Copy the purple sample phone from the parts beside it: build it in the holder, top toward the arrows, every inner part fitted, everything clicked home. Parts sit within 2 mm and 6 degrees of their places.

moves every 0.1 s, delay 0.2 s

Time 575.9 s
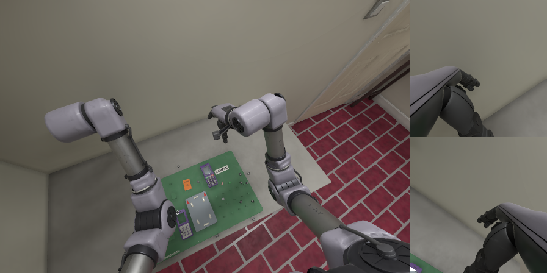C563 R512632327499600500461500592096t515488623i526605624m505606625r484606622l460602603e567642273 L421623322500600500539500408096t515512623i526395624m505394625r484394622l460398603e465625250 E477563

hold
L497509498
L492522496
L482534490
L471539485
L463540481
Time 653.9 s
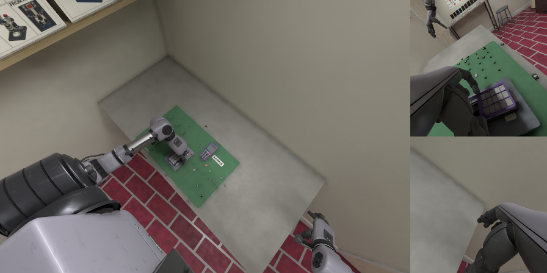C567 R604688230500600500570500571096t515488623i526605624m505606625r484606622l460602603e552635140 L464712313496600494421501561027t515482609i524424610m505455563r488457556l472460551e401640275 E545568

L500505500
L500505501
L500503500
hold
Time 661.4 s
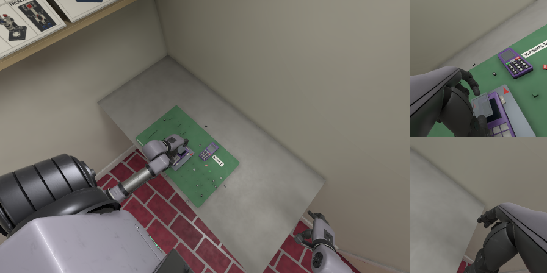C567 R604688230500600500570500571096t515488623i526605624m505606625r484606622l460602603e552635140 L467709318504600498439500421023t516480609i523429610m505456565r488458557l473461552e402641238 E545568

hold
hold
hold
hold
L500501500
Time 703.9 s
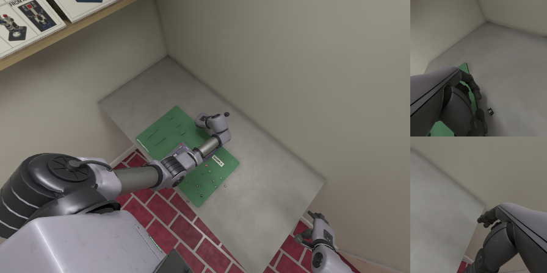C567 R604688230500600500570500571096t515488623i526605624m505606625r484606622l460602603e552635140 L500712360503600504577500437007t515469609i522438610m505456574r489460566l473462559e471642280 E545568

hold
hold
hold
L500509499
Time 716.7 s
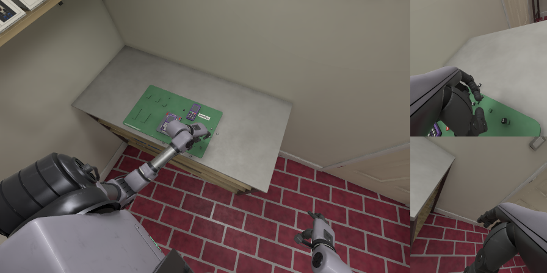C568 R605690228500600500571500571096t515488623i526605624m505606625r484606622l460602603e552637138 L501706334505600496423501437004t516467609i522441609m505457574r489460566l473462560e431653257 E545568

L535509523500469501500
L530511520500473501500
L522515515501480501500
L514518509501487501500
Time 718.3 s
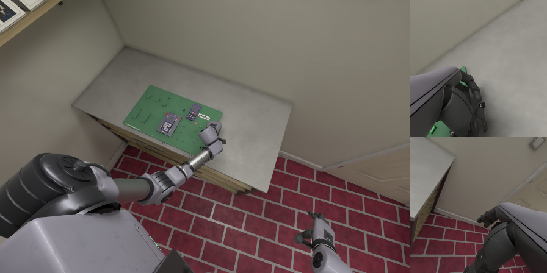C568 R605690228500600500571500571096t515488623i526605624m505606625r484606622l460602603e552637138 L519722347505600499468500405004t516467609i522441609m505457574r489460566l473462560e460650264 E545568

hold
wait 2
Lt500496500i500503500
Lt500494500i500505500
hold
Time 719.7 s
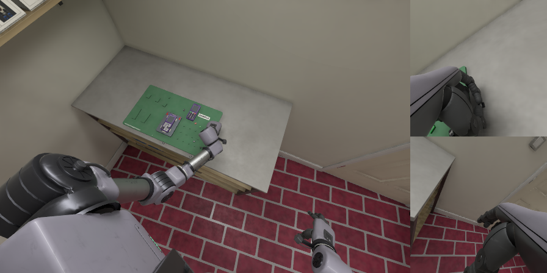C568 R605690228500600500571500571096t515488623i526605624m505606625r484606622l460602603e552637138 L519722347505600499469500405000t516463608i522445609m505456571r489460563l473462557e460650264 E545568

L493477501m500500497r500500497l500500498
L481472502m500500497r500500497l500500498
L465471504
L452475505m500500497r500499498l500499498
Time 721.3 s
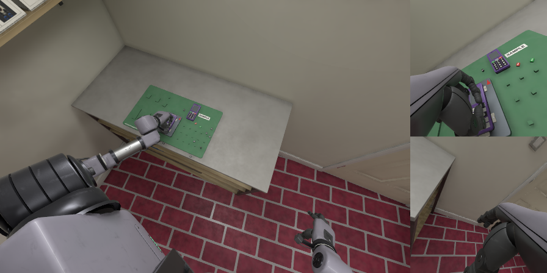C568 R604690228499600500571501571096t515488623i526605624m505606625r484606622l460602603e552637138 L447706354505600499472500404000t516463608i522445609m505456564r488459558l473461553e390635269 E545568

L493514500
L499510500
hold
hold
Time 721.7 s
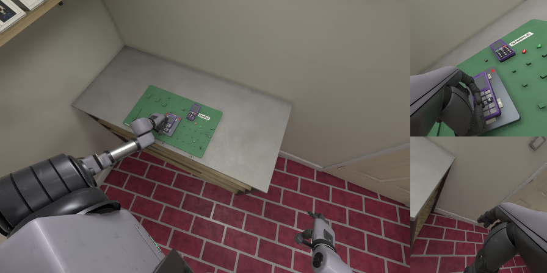C568 R605690228500600500571500571096t515488623i526605624m505606625r484606622l460602603e552637138 L441713354505600498472500404000t516463608i522445609m505456564r488459558l473461553e388634269 E545568

hold
hold
L500502500
L500503500
L500504500
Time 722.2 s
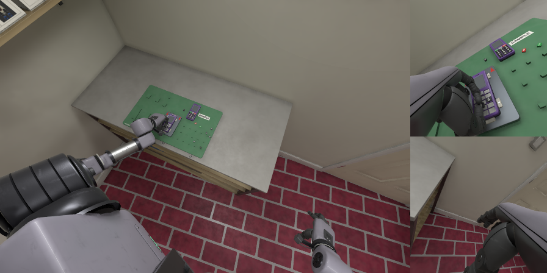C568 R605690228500600500571500571096t515488623i526605624m505606625r484606622l460602603e552637138 L442713354505600499472500404000t516463608i522445609m505456564r488459558l473461553e389634269 E545568

L500504499
L500503499
L500501500
hold
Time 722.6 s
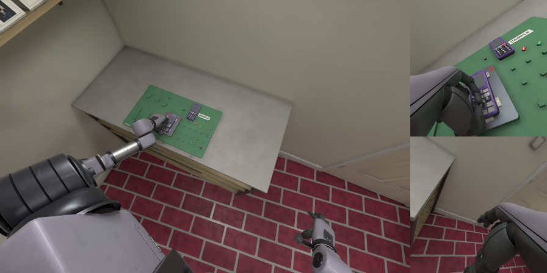C568 R605690228500600500571500571096t515488623i526605624m505606625r484606622l460602603e552637138 L442715354505600499472500404000t516463608i522445609m505456564r488459558l473461553e390635269 E545568

hold
Lt500498499i500502499r500499500
Lt499500500i500501500r500500499
Lt500501500i500499500r500501500
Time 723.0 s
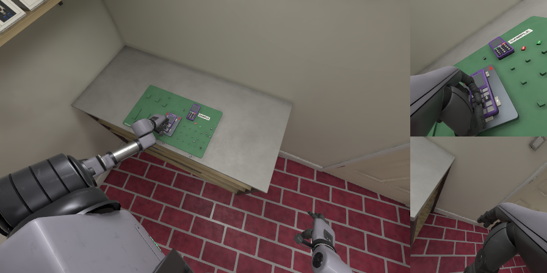C568 R605690228500600500571500571096t515488623i526605624m505606625r484606622l460602603e552637138 L442715354505600499472500404000t516463608i522445609m505456564r488459558l473461553e390635269 E545568

Lr500501500
Lt500502500i500498500
Lt500503500i500496500m500500504r500500504l500501503
Lm500500506r500501505l500501505
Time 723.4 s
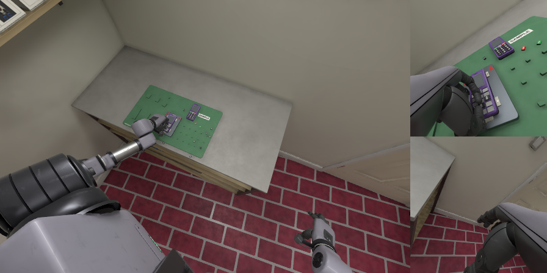C568 R604690228500600500571500571096t515488623i526605624m505606625r484606622l460602603e552637138 L442715354505600499472500404000t515464608i522445609m505456564r488459557l473461553e390635269 E545568

Li500497500m500500506r500501506
Lm500500506r500500505l500500504
hold
L500498500
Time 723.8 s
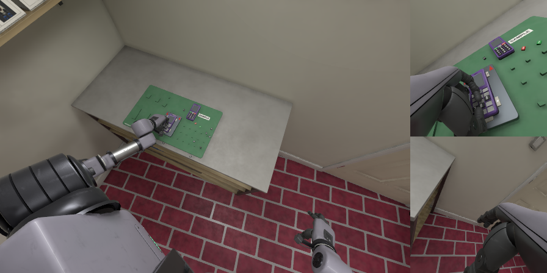C568 R605690228500600500571500571096t515488623i526605624m505606625r484606622l460602603e552637138 L442715354505600499472500404003t515467608i522441609m505457570r489460563l473462557e390635269 E545568

L500494500m500500501r500500501
L501493503502499499500
L504496508506499498500
L506501509507500498500
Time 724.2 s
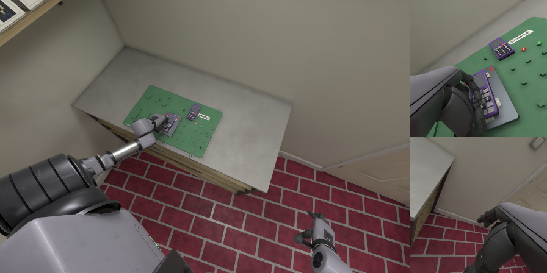C568 R604690228500600500571500571096t515488623i526605624m505606625r484606622l460602603e552637138 L442713354505600499473500404004t515467608i522440609m505457574r489460566l473462559e389634269 E545568

L504505505504500499500
L501506501
L500507500
L500507500
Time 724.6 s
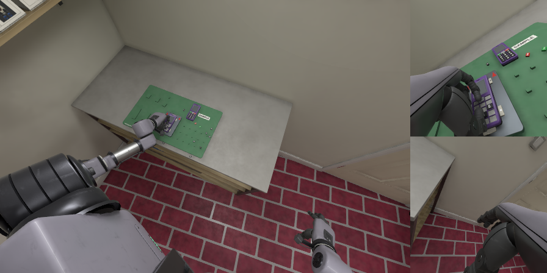C568 R605690228500600500571500571096t515488623i526605624m505606625r484606622l460602603e552637138 L443714357507600506473508404003t515467608i522440609m505457574r489460566l473462559e391637268 E545568

hold
Lt500500502
hold
hold
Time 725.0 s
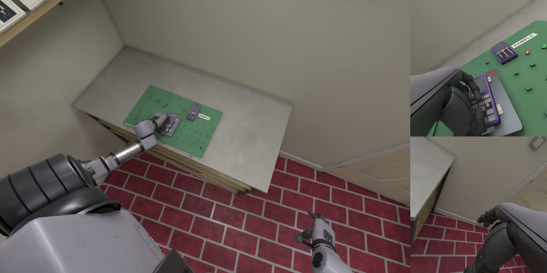C568 R604690228500600500571500571096t515488623i526605624m505606625r484606622l460602603e552637138 L443715357507600506473508404004t515467607i522440609m505457574r489460566l473462559e392637268 E545568

L500499500t500502503i500498500
L502494500
L509487500t500503502
L519481499500499500500t500501500
L534480499499498500500t500500499
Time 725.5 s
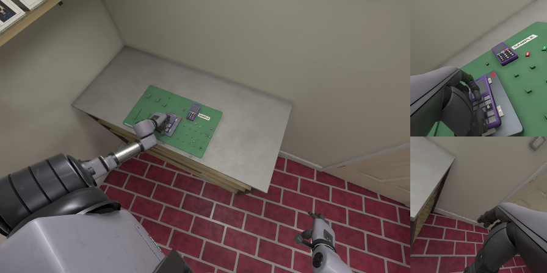C568 R604690228500600500571500571096t515488623i526605624m505606625r484606622l460602603e552637138 L445712357507600506473508404006t515469610i522439610m505457574r489460566l473462559e391637268 E545568

L547485498498498501500
L557489498498498501500
L559493498498497501500
L560497498498497500500
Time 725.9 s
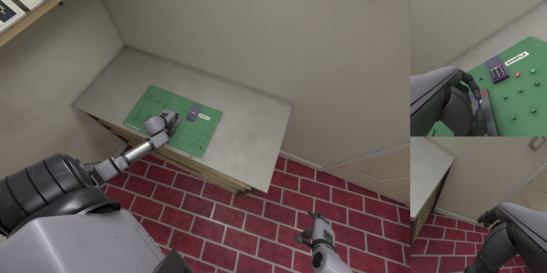C568 R605690228500600500571500571096t515488623i526605624m505606625r484606622l460602603e552637138 L463706356506600504476506403006t515469609i522439610m505457574r489460566l473462559e405645266 E545568

L560500498498497500500
L560502498498498501500
L558504499498498501500
L552508499498498500500
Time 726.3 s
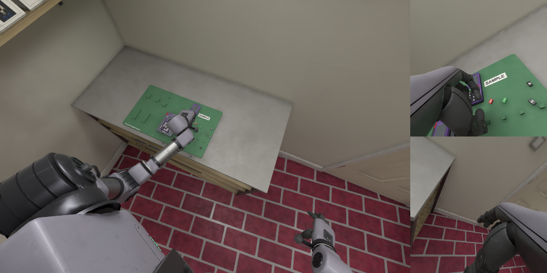C568 R604690228500600500571500571096t515488623i526605624m505606625r484606622l460602603e552637138 L489705355505600501480502402006t515469609i522439610m505457574r489460566l473462559e434652264 E545568

L544511498499498500500
L532514498499498500500
L521516499
L509512500
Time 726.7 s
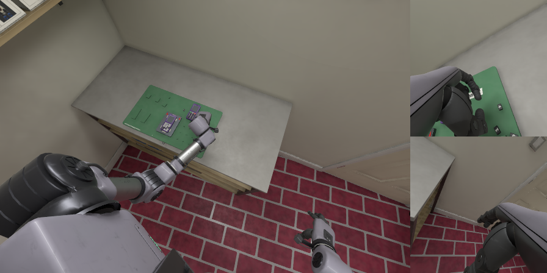C568 R605690228500600500571500571096t515488623i526605624m505606625r484606622l460602603e552637138 L508710354505600499483500401006t515469609i522439610m505457574r489460566l473462559e453651266 E545568

L502507500
hold
hold
hold
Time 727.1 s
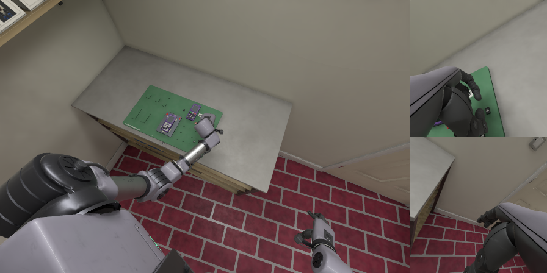C568 R604690228500600500571500571096t515488623i526605624m505606625r484606622l460602603e552637138 L510713354505600499484500401006t515469609i522439610m505457574r489460566l473462559e456651266 E545568

L500509500
L500517499500501500500
L500518499
L500513500
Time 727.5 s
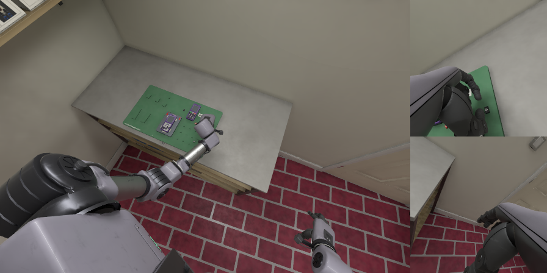C568 R605690228500600500571500571096t515488623i526605624m505606625r484606622l460602603e552637138 L510716354505600499483500401006t515469609i522439610m505457574r489460566l473462559e456651267 E545568

L500507500
hold
hold
hold
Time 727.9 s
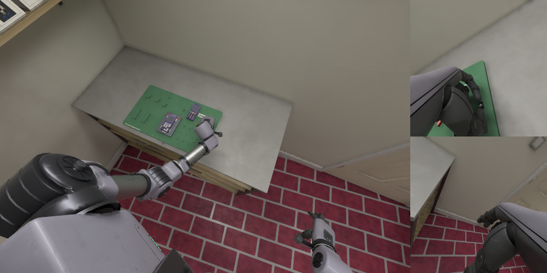C568 R604690228500600500571500571096t515488623i526605624m505606625r484606622l460602603e552637138 L510720354505600499483500402006t515469609i522439610m505457574r489460566l473462559e456651268 E545568

L500500500t500498499i500502500
Lt500495499i500505500
Lt500495500
Li500505500
Lt500497500i500505500
Lt500500499i500502499
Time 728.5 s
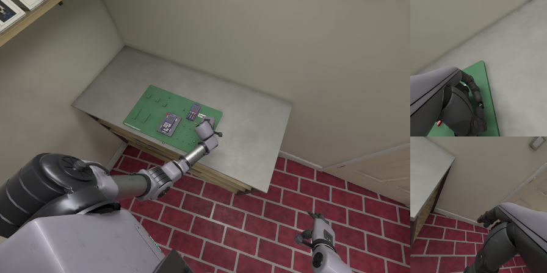C568 R605690228500600500571500571096t515488623i526605624m505606625r484606622l460602603e552637138 L510720354505600499483500402000t515465608i522443610m505457574r489460566l473462559e456651268 E545568

Lt501498497i500504497m500500497r500500497l500500498
Lt501497497i500503497
Lt501495498i500505498m500500497r500500497l500500497
L500496500m500500497r500500497
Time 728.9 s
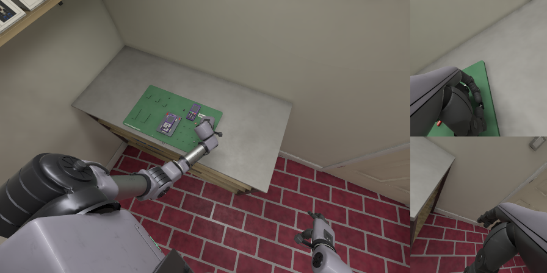C568 R604690228500600500571500571096t515488623i526605624m505606625r484606622l460602603e552637138 L510720354505600499483500402001t515466608i522444609m505457572r489460564l473462558e456651268 E545568

L499490500500499500500m500500497l500500498
L495482500500496500500m500500497r500500497l500500498
L487475501500492500500
L473474501500484500500m500500497r500499498l500499498
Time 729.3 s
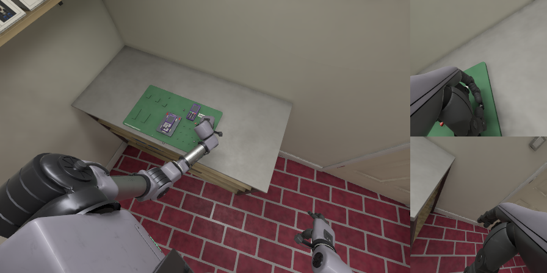C568 R605690228500600500571500571096t515488623i526605624m505606625r484606622l460602603e552637138 L509716354505600499485500401000t515466608i522444610m505457568r489460561l473462555e455651266 E545568

L460476501500477500500
L451482501500471501500
L447487501500469501500m500499499r500499499l500499499
L447492501500468500500
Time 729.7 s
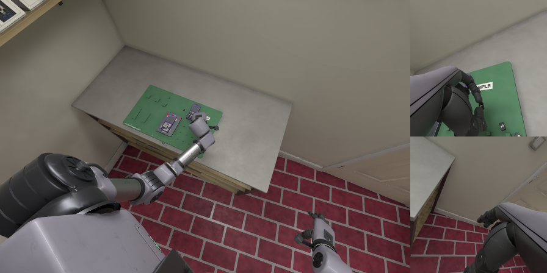C568 R604690228500600500571501571096t515488623i526605624m505606625r484606622l460602603e552637138 L494706355506600501516500401000t515466608i522444610m505457565r488459559l473461553e447652264 E545568

L445495502500467501500
L445498502499467501500
L445500502500467501500
L445503501500467501500
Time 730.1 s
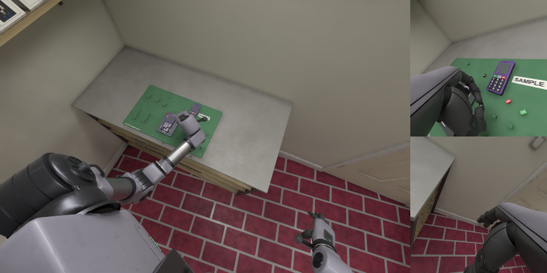C568 R605690228500600500571500571096t515488623i526605624m505606625r484606622l460602603e552637138 L471704355505600503559500419001t515466608i522444610m505456565r488458558l472460553e437652266 E545568

L446505501499468501500
L452507502499471501500
L458510502500475501500
L469514501500481501500
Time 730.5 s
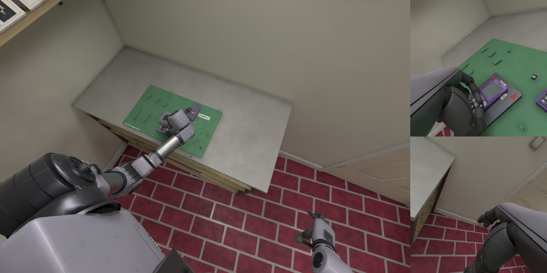C568 R604690228500600500571500571096t515488623i526605624m505606625r484606622l460602603e552637138 L449705356503600505589500454001t515466608i522444610m505456565r488458558l472460553e427650273 E545568

L478517500499487501500
L490515500499494500500
L497511500500498500500
L500506500
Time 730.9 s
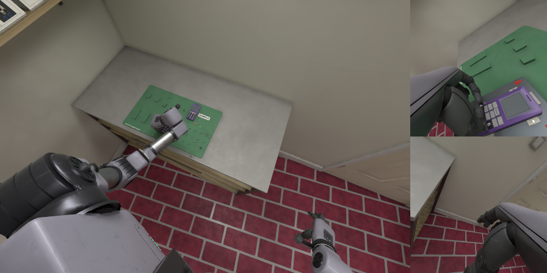C568 R605690228500600500571500571096t515488623i526605624m505606625r484606622l460602603e552637138 L440712356502600505596500472001t515466608i522444610m505456565r488458558l472460553e424649276 E545568

hold
hold
hold
L500501500
L500503500
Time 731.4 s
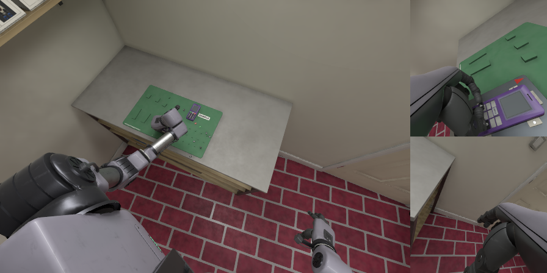C568 R604690228500600500571500571096t515488623i526605624m505606625r484606622l460602603e552637138 L440713356501600505596500473001t515466608i522444610m505456565r488458558l472460553e425649276 E545568

L500504500
L501504500
hold
hold
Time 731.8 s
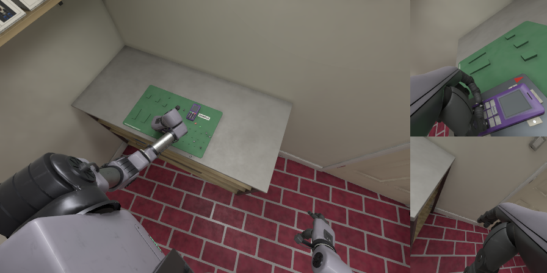C568 R604690228500600500571500571096t515488623i526605624m505606625r484606622l460602603e552637138 L440714356501600505596500473001t515466608i522444610m505456565r488458558l472460553e425649276 E545568

hold
Lt500498499i500503498
Lt500499500i500501500
Lt500501500i500499500
hold
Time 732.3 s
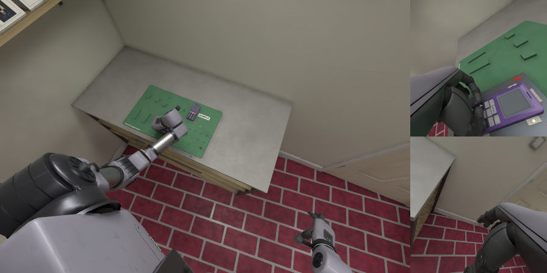C568 R604690228500600500571500571096t515488623i526605624m505606625r484606622l460602603e552637138 L440715356501600505596500473001t515466608i522444610m505456565r488458558l472460553e426649276 E545568

Lt500502500i500498500
Lt500503500i500495500m500500502r500501502l500501502
Lt500503500m500501505r500501505l500501504
Lt500502500m500500506r500501506l500501504
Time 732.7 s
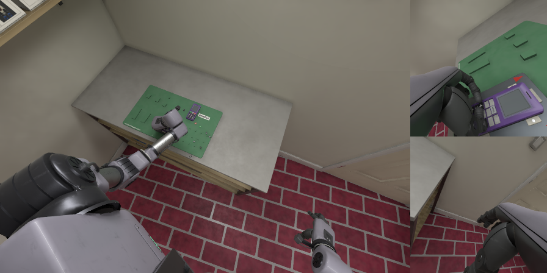C568 R605690228500600500571500571096t515488623i526605624m505606625r484606622l460602603e552637138 L440715356501600505596500473002t515467608i522443610m505456565r488458558l472460553e425649276 E545568

Li500499499m500500506r500501505l500501504
Lm500500505r500501503l500501503
L499498500r500500502
L499495500t500499500
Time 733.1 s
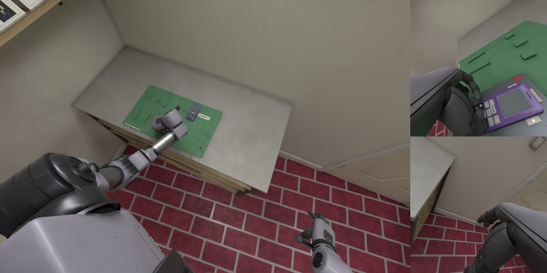C568 R605690228500600500571500571096t515488623i526605624m505606625r484606622l460602603e552637138 L440715356501600505596500473007t515469608i522439610m505456572r489460564l473462558e426649276 E545568

L496494502500500502500r500500501l500500501
L491497506501500505500
L490501506502499505500
L494504503
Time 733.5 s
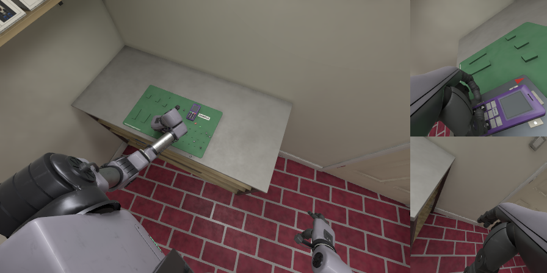C568 R604690228500600500571500571096t515488623i526605624m505606625r484606622l460602603e552637138 L438713357499600505596502473006t515469608i522439609m505456574r489460566l473462559e425649277 E545568

L499506500
L500508500
L500507500
hold
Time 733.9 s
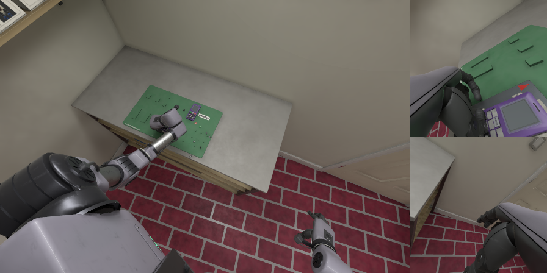C568 R604690228500600500571500571096t515488623i526605624m505606625r484606622l460602603e552637138 L436715358496600507596506474006t515468608i522439609m505456574r489460566l473462560e426649278 E545568

Lt501502502
hold
hold
Lt501502503
L500501499t502502503
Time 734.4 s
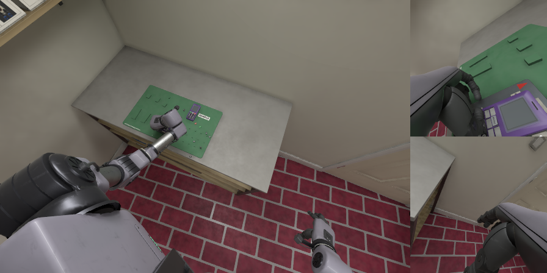C568 R604690228500600500571500571096t515488623i526605624m505606625r484606622l460602603e552637138 L436715358496600507596506474005t515468607i522439609m505456574r489460566l473462560e426649277 E545568

L500497499t502503504
L500489495
L501478489500501500500
L502475475499502499500t499499499
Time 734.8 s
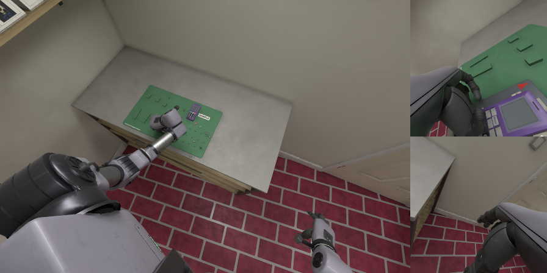C568 R604690228500600500571500571096t515488623i526605624m505606625r484606622l460602603e552637138 L436714358496600507596506474007t516469610i522439609m505456574r489460566l473462560e425649277 E545568

L504482458499503498500
L506494448499503497500t499498498
L505508449498503497500
L504518461498502497500
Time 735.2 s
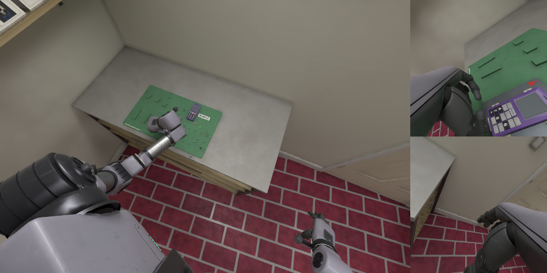C568 R604690228500600500571500571096t515488623i526605624m505606625r484606622l460602603e552637138 L437706348498600507596504471007t516470610i522439609m505456574r489460566l473462560e419649269 E545568

L502524476
L501521489
L501513496
L501505500
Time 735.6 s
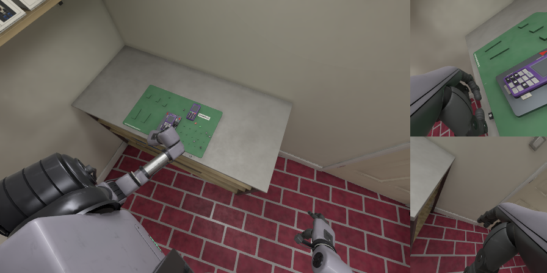C568 R605690228500600500571501571096t515488623i526605624m505606625r484606622l460602603e552637138 L439712331501600505595500468006t516469609i522439609m505456574r489460566l473462560e417650254 E545568

L500502501500501500500
hold
hold
hold
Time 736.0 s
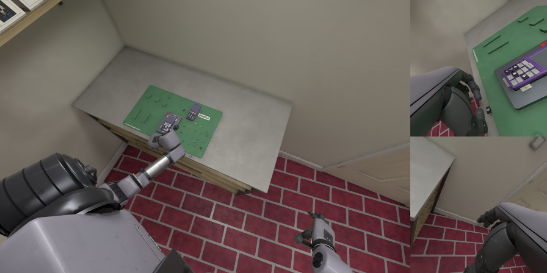C568 R605690228500600500571500571096t515488623i526605624m505606625r484606622l460602603e552637138 L439715331501600505595500468006t516469608i522439609m505456574r489460566l473462560e418650253 E545568

L500508500504502506500
L500516499506504511500
L502518497504504508500
L501513499
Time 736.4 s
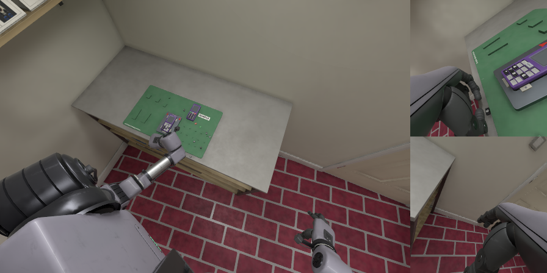C568 R605690228500600500571500571096t515488623i526605624m505606625r484606622l460602603e552637138 L439719331494599509593509465006t516469608i522439609m505456574r489460566l473462560e422651251 E545568

L499507501
L500502500501500500500
hold
hold
